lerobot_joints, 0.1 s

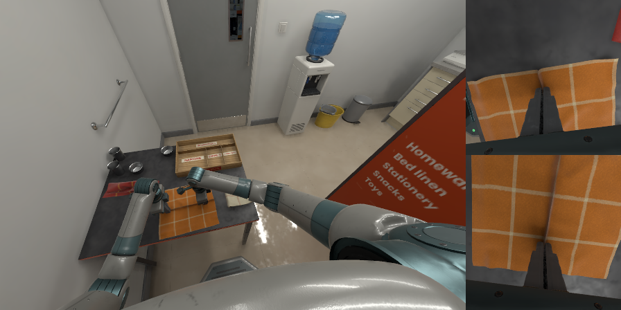R joints 36 3 -68 80 34 -92 -28, 499 63 813, 0 0 -100, 100 4 0, 2. L joints 9 16 -15 99 18 -103 110, 493 260 813, 0 0 -100, 100 5 0, 2. Torso joints 914. Base. Head -12 50. Camera 129 -15 1634, 62 -13 -77, -21 -98 0
{"right_j1.pos": 36.2, "right_j2.pos": 3.3, "right_j3.pos": -68.0, "right_j4.pos": 79.7, "right_j5.pos": 34.4, "right_j6.pos": -91.7, "right_j7.pos": -28.1, "right_grip.pos": 1, "left_j1.pos": 9.2, "left_j2.pos": 16.1, "left_j3.pos": -15.1, "left_j4.pos": 99.1, "left_j5.pos": 18.4, "left_j6.pos": -103.2, "left_j7.pos": 110.3, "left_grip.pos": 1, "t1.pos": 913.5, "forward.pos": 0.0, "left.pos": 0.0, "turn_left.pos": 0.0, "pan.pos": -12.0, "tilt.pos": 50.2}

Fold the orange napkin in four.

{"right_j1.pos": 36.2, "right_j2.pos": 3.9, "right_j3.pos": -68.1, "right_j4.pos": 82.3, "right_j5.pos": 33.8, "right_j6.pos": -92.7, "right_j7.pos": -27.1, "right_grip.pos": 0, "left_j1.pos": 8.7, "left_j2.pos": 16.4, "left_j3.pos": -14.6, "left_j4.pos": 100.9, "left_j5.pos": 18.6, "left_j6.pos": -103.5, "left_j7.pos": 110.4, "left_grip.pos": 0, "t1.pos": 913.3, "forward.pos": 0.1, "left.pos": 0.1, "turn_left.pos": 0.0, "pan.pos": -12.0, "tilt.pos": 50.2}
